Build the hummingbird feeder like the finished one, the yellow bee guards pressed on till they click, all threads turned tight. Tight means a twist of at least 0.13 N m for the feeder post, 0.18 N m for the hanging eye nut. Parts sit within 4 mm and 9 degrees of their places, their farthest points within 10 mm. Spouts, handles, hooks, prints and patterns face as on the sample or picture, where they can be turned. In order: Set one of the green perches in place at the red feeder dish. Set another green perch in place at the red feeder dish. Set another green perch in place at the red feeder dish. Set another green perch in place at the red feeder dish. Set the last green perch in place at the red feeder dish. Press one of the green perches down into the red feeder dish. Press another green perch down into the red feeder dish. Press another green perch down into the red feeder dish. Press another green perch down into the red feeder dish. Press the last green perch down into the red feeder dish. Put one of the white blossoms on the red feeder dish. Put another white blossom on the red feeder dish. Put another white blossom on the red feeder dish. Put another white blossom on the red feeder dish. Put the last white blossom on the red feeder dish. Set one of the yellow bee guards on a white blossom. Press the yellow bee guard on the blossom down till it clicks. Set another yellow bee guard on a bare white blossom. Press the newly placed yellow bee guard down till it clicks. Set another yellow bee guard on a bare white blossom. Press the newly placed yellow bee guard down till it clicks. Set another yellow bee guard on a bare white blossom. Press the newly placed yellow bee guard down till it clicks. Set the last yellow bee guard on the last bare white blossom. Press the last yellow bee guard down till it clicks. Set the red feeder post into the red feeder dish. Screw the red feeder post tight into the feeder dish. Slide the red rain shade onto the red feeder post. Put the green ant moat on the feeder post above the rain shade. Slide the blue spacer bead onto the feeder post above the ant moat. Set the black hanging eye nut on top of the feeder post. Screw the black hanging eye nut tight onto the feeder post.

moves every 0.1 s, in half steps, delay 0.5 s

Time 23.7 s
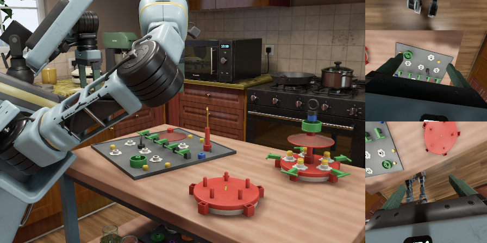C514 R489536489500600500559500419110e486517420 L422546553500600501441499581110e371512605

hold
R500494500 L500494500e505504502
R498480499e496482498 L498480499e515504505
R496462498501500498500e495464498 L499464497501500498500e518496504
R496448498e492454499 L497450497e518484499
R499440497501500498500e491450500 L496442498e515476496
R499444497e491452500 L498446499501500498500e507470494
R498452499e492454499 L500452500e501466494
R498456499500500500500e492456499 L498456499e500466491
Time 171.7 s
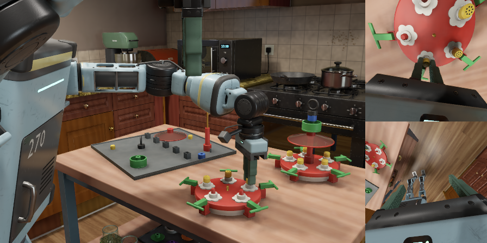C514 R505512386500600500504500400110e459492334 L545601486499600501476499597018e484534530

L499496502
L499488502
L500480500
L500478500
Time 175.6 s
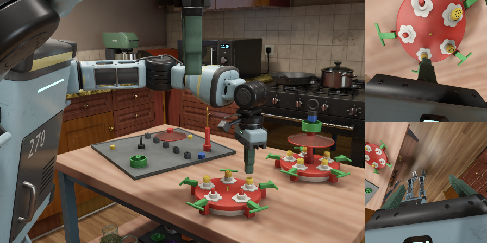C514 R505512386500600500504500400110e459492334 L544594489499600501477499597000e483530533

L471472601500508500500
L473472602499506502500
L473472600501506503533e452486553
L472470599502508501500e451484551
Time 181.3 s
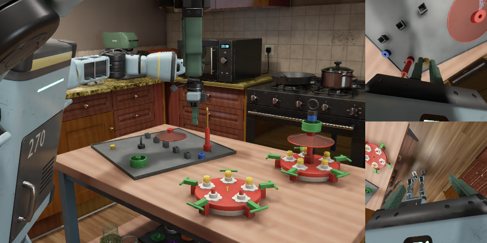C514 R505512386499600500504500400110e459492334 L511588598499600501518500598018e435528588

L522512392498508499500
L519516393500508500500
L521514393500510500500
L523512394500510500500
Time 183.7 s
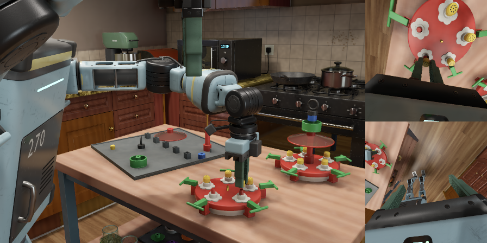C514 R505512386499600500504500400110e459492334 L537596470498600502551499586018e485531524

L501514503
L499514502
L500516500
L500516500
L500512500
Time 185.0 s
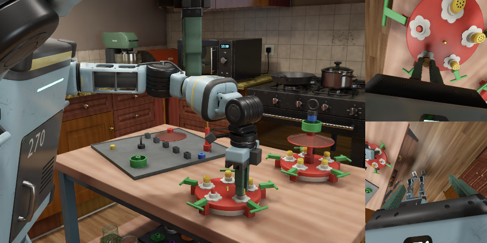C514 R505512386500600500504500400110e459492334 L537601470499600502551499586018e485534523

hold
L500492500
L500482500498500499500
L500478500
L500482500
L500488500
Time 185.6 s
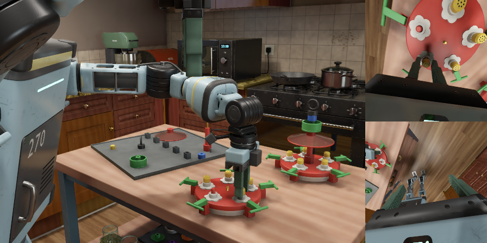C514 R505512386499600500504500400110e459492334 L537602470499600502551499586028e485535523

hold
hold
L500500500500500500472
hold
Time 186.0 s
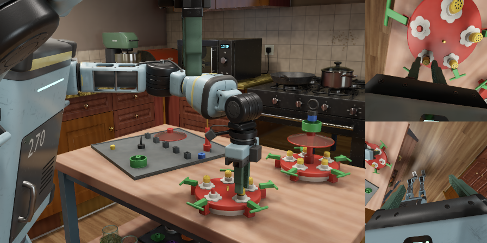C514 R505512386500600500504500400110e459492334 L537599470499600501551500586028e485533524

hold
hold
L500502500
L500504500
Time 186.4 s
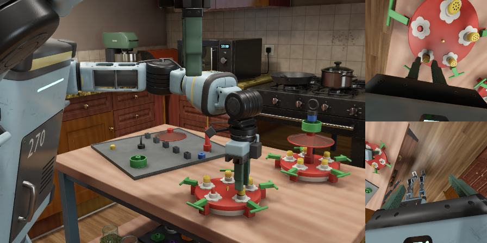C514 R505512386499600500504500400110e459492334 L537597470499600501551500586028e485532524

L500508500
L500508500
L500508500
hold
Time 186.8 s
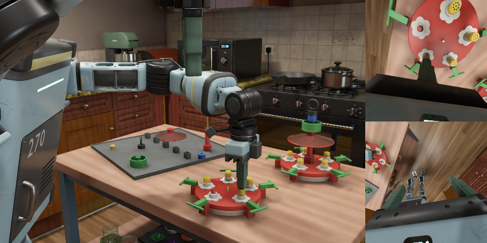C514 R505512386499600500504500400110e459492334 L537597470499600501551500586000e485532524

hold
L500516500
L500524500
L499528502
L499532502
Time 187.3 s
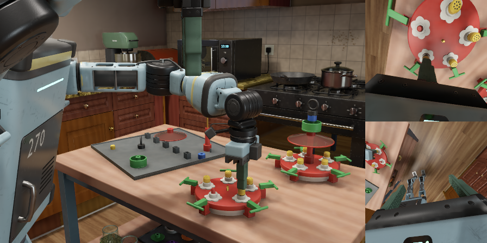C514 R505512386500600500504500400110e459492334 L538598470499600501551500586000e485533524

hold
hold
hold
hold
L499524502
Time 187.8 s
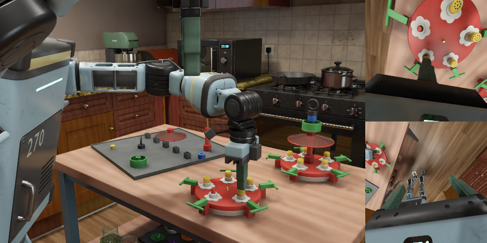C514 R505512386500600500504500400110e459492334 L537599470500600501551499586000e485533524

L499516502
L500508500e502496501
L499500502e500490500
L499488502e498488504
L495476507
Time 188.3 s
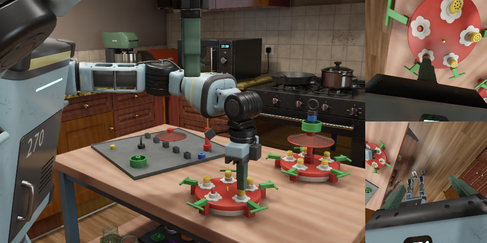C514 R505512386499600500504500400110e459493334 L537599470500600501551500586000e485533524

L480470522500504500500
L464470541500506500500
L447484562499510502500
L434498576499512502500
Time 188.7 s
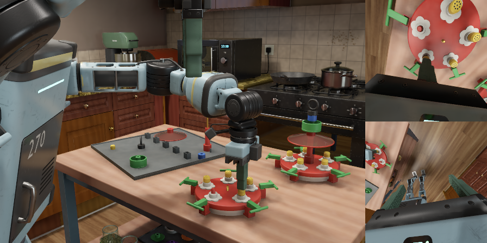C514 R505512386499600500504500400110e460493334 L537598470499600501551500586000e485532524

L426504583499514502500
L426504583500514500500e452492599
L426506583499514502500e446492592
L426508583501512503500
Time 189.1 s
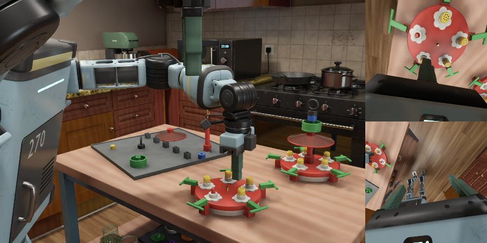C514 R505512386500600500504500400110e459492334 L533592475500600501553499585000e483529531

L426510583499512502500
L426512583499514502533
L426510583501514503500
L428508584502514501500
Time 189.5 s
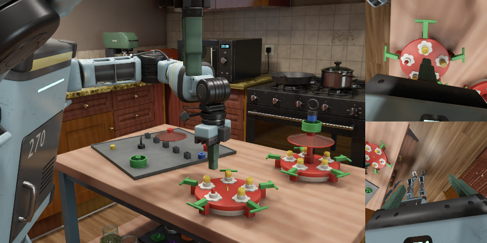C514 R505512386500600500504500400110e459492334 L519592492500600501561499579000e475527553

L428510584500514500500e406502565
L428510584500514500500e400502559
L429510582500512500500
L429510582501512503500
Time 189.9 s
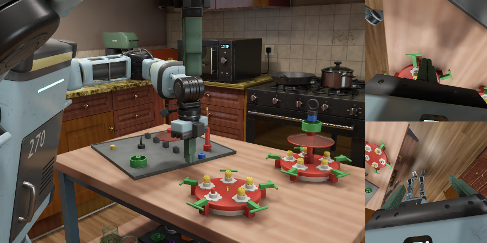C514 R505512386500600500504500400110e459492334 L502594509499600500568500573007e460528572

L429510582501514503500
L429510582500514500500
L428510584500512500500
L428508584500512500500
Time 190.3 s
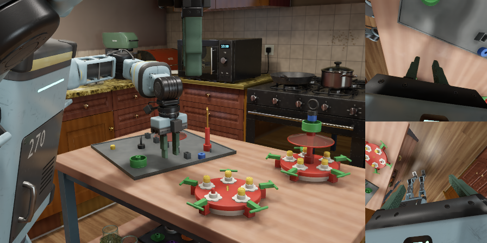C514 R505512386500600500504500400110e459492334 L487596527500600500576500565033e440529586

L429508582502514501500
L429510582502514501500e379508486
L429510582500514500500e382510476
L428510584500514500500e389510469
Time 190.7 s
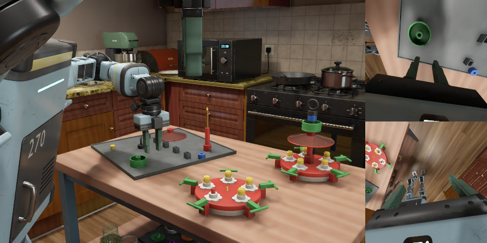C514 R505512386499600500504500400110e459492334 L471598545499600500582500557033e414531594

L428508584502514501500
L430508585502514501500
L431510583502512501500
L434508576502512501500e439500464
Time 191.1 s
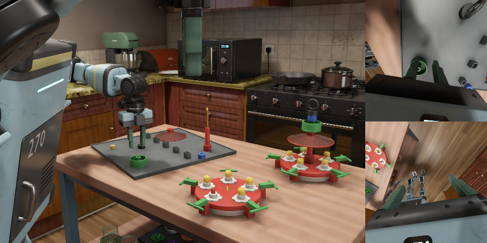C514 R505512386500600500504500400110e459492334 L455600563499600500587501549033e387533593

L449506556500510500500
L468504538500506500500
L485502520
hold
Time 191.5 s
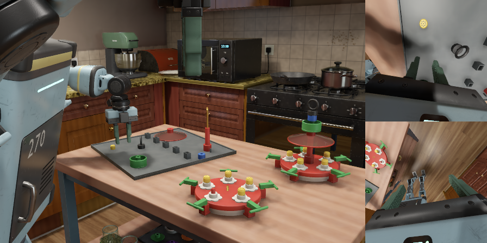C514 R505512386500600500504500400110e459492334 L439601581499600500592501540033e365533586

hold
hold
L500522500
L500542500
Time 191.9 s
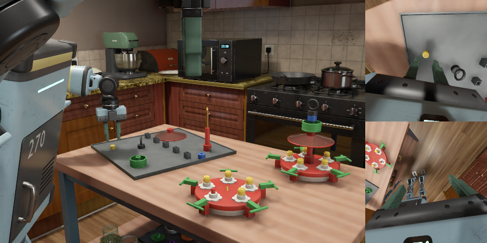C514 R505512386500600500504500400110e459493334 L428603593499600500594501534033e355533580

L501540498
L500526500e505510502
L500516500
L500510500
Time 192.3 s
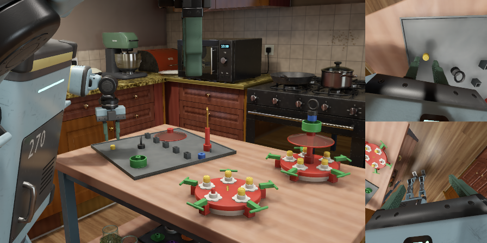C514 R505512386499600500504500400110e460493334 L428603594499600500594501534033e354532580

hold
hold
L500500500500502500467
hold
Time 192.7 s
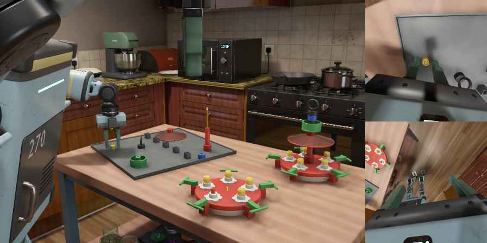C514 R505512386499600500504500400110e460493334 L428610594499600500594501534033e356533581

L500500500500500500500
hold
hold
hold
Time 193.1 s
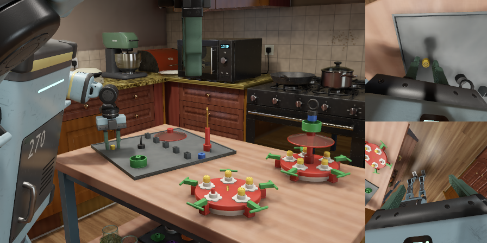C514 R505512386500600500504500400110e460493334 L428612594499600500594501534033e356534581

L501488498
L505474493
L517464477500502500500
L530460456500506500500
L548468436500508500500e534504522
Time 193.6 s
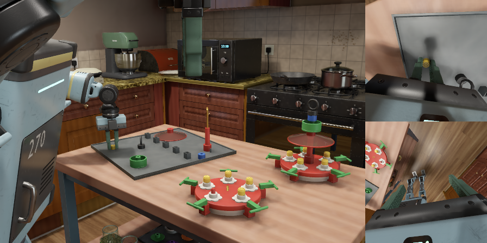C514 R505512386499600500504500400110e460493334 L428612594499600500594501533018e356534581

L559478421500510500500e554508531
L564484415500512500500e572504536
L566486411497512501500e584502537
L566484411498512499500e594500535
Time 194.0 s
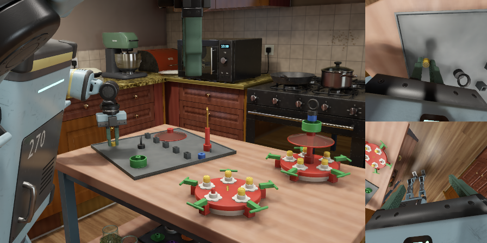C514 R505512386500600500504500400110e460493334 L429607592499600500595501533018e356533581

L565484413498510499500e607498530
L565484413498510499500e614494524
L563490412499512502500
L566494411500512500500
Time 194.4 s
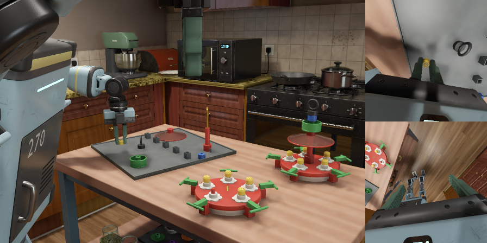C514 R505512386499600500504500400110e459492334 L441602576499600501597501525018e367533587

L567494412498512499500
L563498412498512499500
L563498412500510500500e629486474
L566498411500510500500
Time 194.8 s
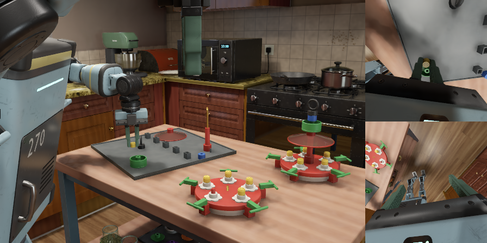C514 R505512386500600500504500400110e459492334 L455598557499600501598501518018e389532594

L567498414500512500500
L565500413498512499500
L565498413498512499500
L565496413500512500500e596492431
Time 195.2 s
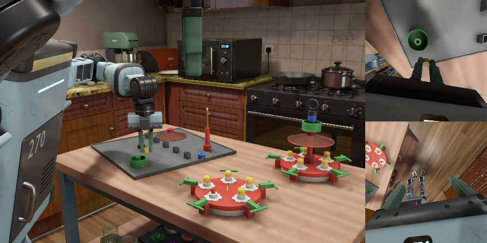C514 R505512386500600500504500400110e460493334 L469597539499600501600501509018e418532594

L565498413501512498500e587492427
L566496411499510497500e579496421
L565498413498510499500e573500419
L565498413500512500500e566500415
